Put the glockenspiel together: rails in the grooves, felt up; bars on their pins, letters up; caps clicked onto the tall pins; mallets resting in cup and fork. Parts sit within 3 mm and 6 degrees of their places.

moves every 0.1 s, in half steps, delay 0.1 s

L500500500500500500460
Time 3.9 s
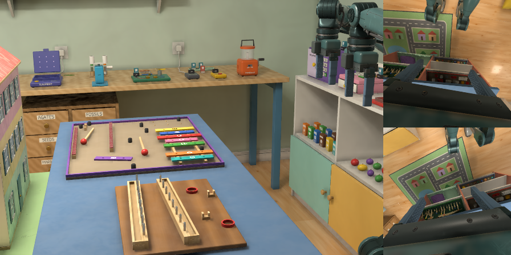C515 R603571649500600500510500400110e638528713 L607572578500600499509499400110e622529505

L493502486500494500460
L483504464500486500460
L469508437500474500460
L459510415500458500460
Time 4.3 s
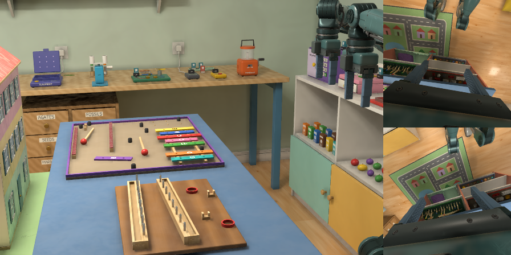C515 R603571649500600500510500400110e638528713 L605573573500600499516499401082e624530502

L452512398500444500460
L447512391500432500465e545516435
L446514389500424500500e544514444
L446512389500420500500e540514452
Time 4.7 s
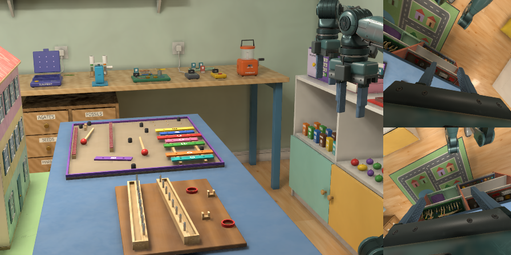C515 R603571649500600500510500400110e639529713 L593576548500600500563500422042e634535486

L450512393500418500500
L451512396500418500500
L452514398500418500500
L452512398498418501500
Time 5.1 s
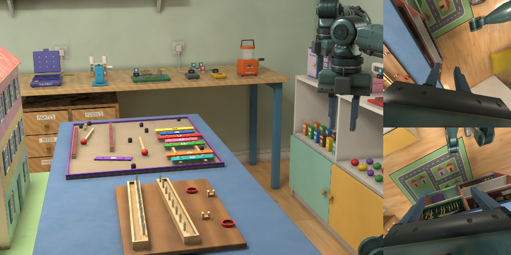C515 R603571649500600500510500400110e638528713 L583578528501600501594499466034e639537480

L451512396498418501500
L448512395500418500500e508506493
L447514391500420500500e498502501
L446512389498424501500e490502508
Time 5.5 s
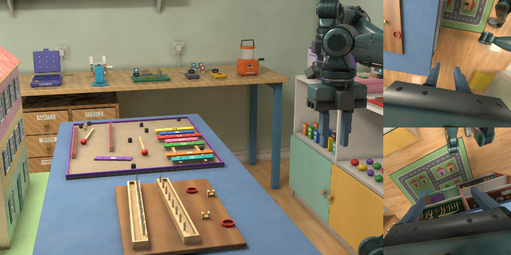C515 R603571649500600500510500400110e638528713 L573581505501600501596499527034e642540477

L448512395498434501500
L451512403499446503500
L458510417499460503500
L465508432498472501500
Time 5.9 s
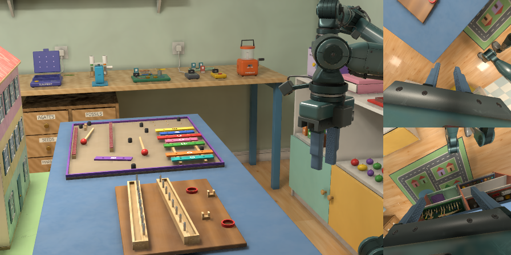C515 R603571649500600500510500400110e638528713 L563584483500600500574500567034e638541480

L471504449498484501500
L479504465
L488502479
L495500491500500500500
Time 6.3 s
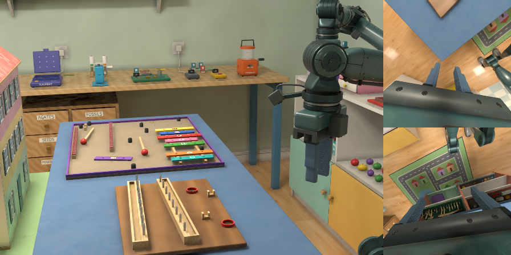C515 R603571649500600500510500400110e638528713 L557585472500600500566500575034e630542487

L498500501500500500500
hold
hold
B502499498
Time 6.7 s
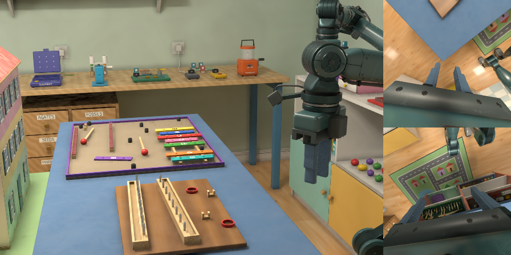C515 R603571649500600500510500400110e638528713 L557585472500600500566500575034e630542487

B507496494
L498500501 B514491487
B522486481
B529482475
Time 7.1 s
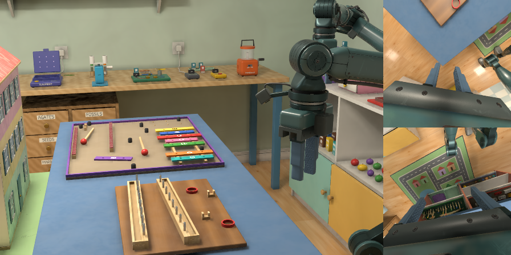C515 R601571653500600501507500400110e638528716 L550585477500600500568500573034e625542490

B535478469
B540474463
B545471459
B549468456
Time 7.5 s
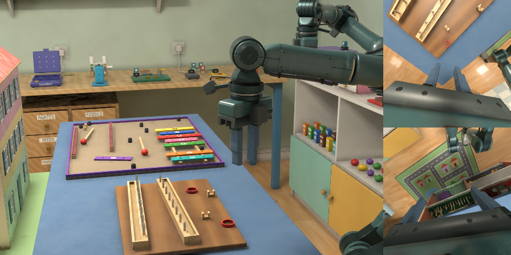C515 R589571674500600500496500400110e632528733 L518585505500600500576500565034e592542510

B553465452
B556463449
B558462447
B558461446
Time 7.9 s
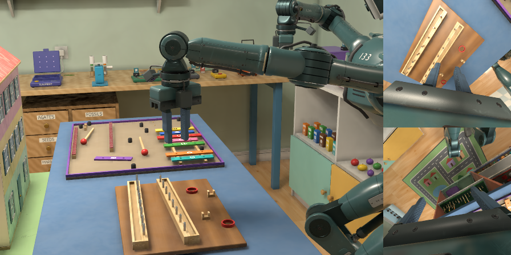C515 R578571699500600500483500402110e629528749 L486585541500600500584500554034e565542532

B559460446
B559461447
B557462448
B555464450
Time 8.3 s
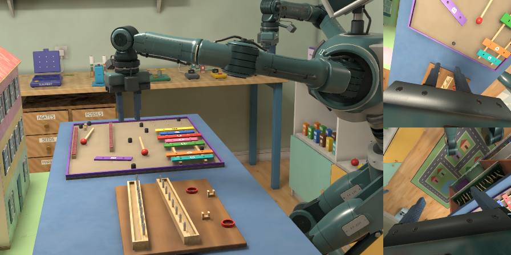C515 R569571731501600500467500406110e628528772 L453585590500600500592500540034e529542569

B552466452
B548468456
B544471460
B539475465
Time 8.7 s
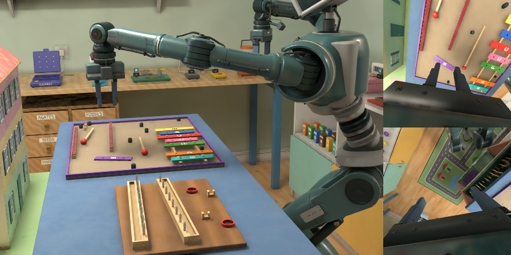C515 R566571760501600500454500411110e631528793 L432585637500600500596500527034e504542606

B533479470
B526483476
B520488482
B513492488
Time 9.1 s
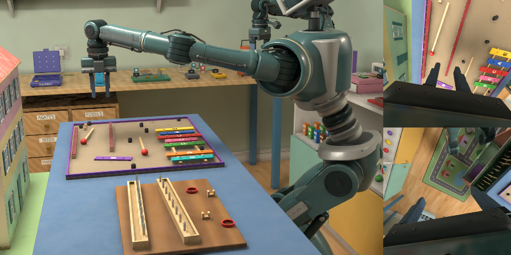C515 R567571779500600500446500416110e634528808 L422585668500600499598500518034e488542635

hold
hold
hold
hold
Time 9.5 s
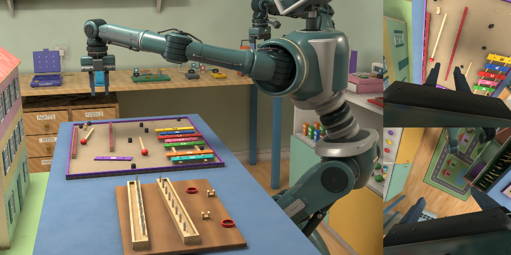C515 R567571780500600500446500416110e635528809 L421585671500600500598500517034e487542638

hold
hold
hold
L497512492500498500500
L495522485500494500500
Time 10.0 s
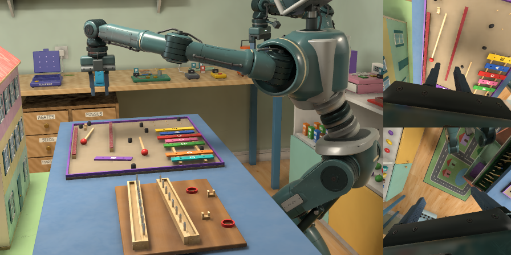C515 R567571780501600500446500416110e635528809 L421585671500600500598500517034e487542638

L495518487
hold
hold
hold
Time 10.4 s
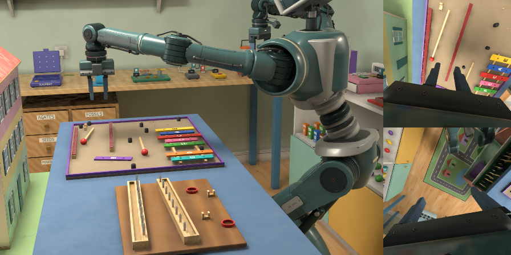C515 R567571781501600500446500416110e635528809 L420588669500600500598500520034e487544636

hold
L508522506500500500490
L515546512500502500500
L520570516
L526580519500504500500
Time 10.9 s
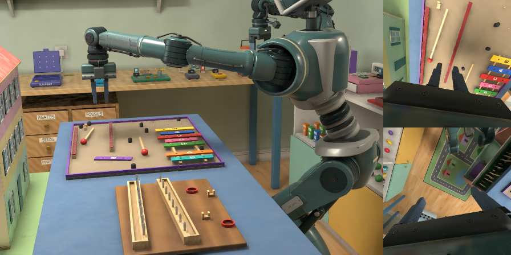C515 R567571780501600500446500416110e635528809 L422593670500600500598500519024e487545633

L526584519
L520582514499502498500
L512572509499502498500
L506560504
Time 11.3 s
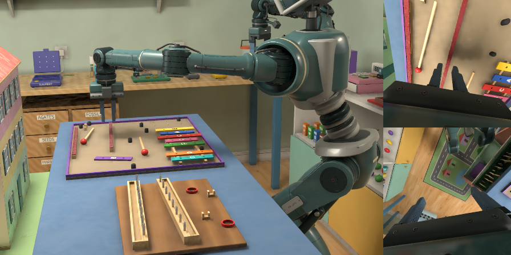C515 R567571780501600500446500416110e635528809 L427613674501600499598499517024e487554629

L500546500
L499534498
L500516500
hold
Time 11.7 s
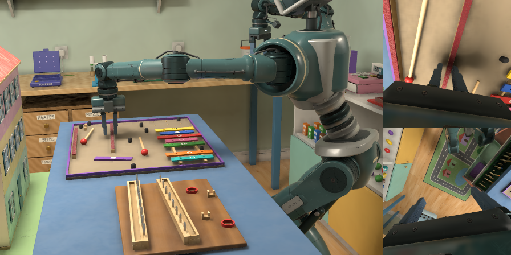C515 R567571780501600500446500416110e635528809 L427621674501600499599499517024e486557629

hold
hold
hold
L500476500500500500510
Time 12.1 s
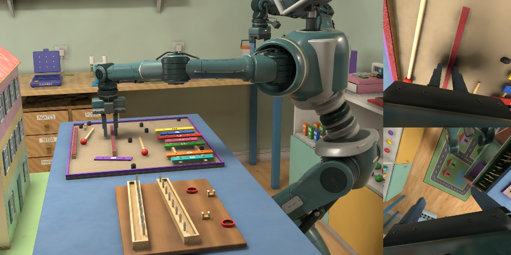C515 R567571780501600500446500416110e635528809 L428622674501600499599499517024e487557629

L500450500
L500422500
L499404498500496500500
L497392486500484500500
